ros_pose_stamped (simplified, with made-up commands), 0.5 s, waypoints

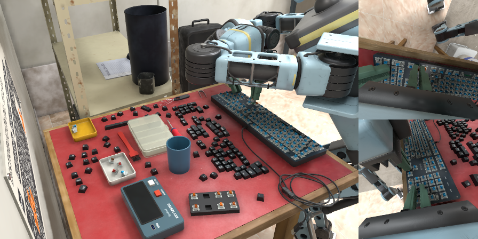R 403 51 789, -58 45 -68, 57 82 5, 10. L 323 77 794, 2 15 -99, -83 56 7, 6. Base. Camera 70 1089 1346, 41 -73 -54, -88 -48 -2
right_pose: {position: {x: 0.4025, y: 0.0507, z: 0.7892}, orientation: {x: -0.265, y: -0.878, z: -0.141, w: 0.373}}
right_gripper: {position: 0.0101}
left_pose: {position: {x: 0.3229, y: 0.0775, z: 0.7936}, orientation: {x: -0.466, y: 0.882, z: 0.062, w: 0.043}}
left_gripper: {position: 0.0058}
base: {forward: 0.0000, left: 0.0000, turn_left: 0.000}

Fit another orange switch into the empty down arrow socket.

right_pose: {position: {x: 0.4027, y: 0.0510, z: 0.7885}, orientation: {x: -0.266, y: -0.878, z: -0.141, w: 0.372}}
right_gripper: {position: 0.0099}
left_pose: {position: {x: 0.3225, y: 0.0780, z: 0.7877}, orientation: {x: -0.466, y: 0.882, z: 0.062, w: 0.043}}
left_gripper: {position: 0.0001}
base: {forward: -0.0005, left: -0.0004, turn_left: 0.000}
